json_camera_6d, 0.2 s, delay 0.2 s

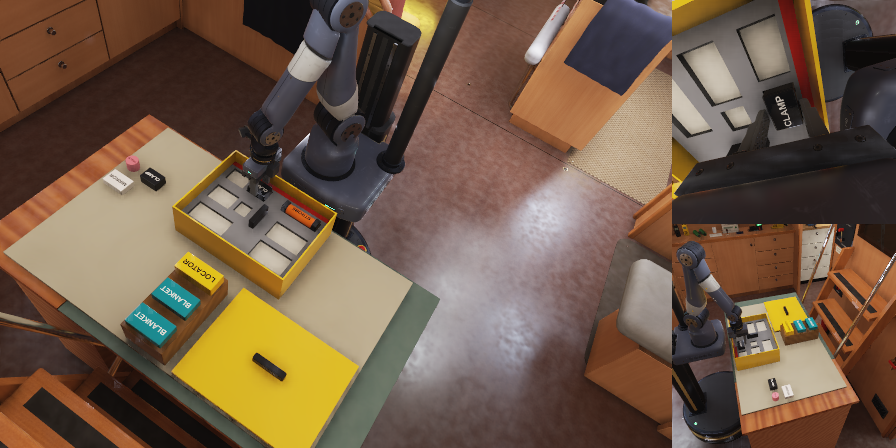R -211 -109 1352, -19 55 81, 52 -64 56, 45. Base. Camera 1191, 19 -55 -81
{"arm": {"position": [-0.211, -0.109, 1.352], "rotation": [-0.831, -0.530, 0.168, 0.523, -0.644, 0.559], "gripper": 0.045}, "base": [0.000, 0.000, 0.000]}

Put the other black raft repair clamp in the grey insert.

{"arm": {"position": [-0.230, -0.143, 1.311], "rotation": [-0.831, -0.530, 0.167, 0.523, -0.643, 0.560], "gripper": 0.045}, "base": [0.000, 0.000, 0.000]}
